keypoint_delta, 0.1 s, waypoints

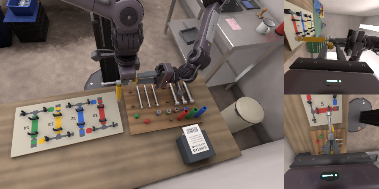R -9 506 334, 0 100 1, -23 -1 97, 7. L 47 507 348, -97 -5 -24, 5 -100 2, 31. Base. Camera 1522, 10 87 48, 99 -11 0

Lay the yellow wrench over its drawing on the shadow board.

R502498501497500506500500493 L515502503501501500500501501 B500500500
